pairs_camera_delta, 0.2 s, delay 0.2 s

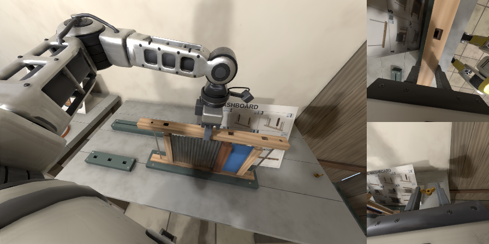R 579 67 290, -2 -35 94, 100 -1 2, 35. L 78 31 403, 0 71 70, -19 69 -70, 36. Base. Head 24 45. Camera 583, 0 -71 -70

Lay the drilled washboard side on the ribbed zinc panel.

R: position x=+0 y=+0 z=+0 grip=-10 | L: position x=+0 y=+7 z=+6 grip=-10 | base forward=+0 left=+0 turn_left=+0.0
